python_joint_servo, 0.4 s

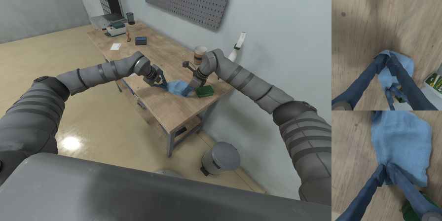R joints 68 26 -69 90 -132 95 -44, 586 -22 918, 10 36 -93, 96 -28 0, 1. L joints 70 43 -77 103 -137 71 94, 626 110 930, 45 -35 -82, 64 -51 57, 1. Camera 91 12 1416, 57 9 -82, 16 -99 0
right.servo_j([1.192, 0.454, -1.203, 1.564, -2.310, 1.658, -0.773])
right.gripper.move(0.001)
left.servo_j([1.228, 0.745, -1.339, 1.805, -2.390, 1.242, 1.640])
left.gripper.move(0.001)

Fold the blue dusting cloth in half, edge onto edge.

right.gripper.move(0.000)
left.gripper.move(0.000)
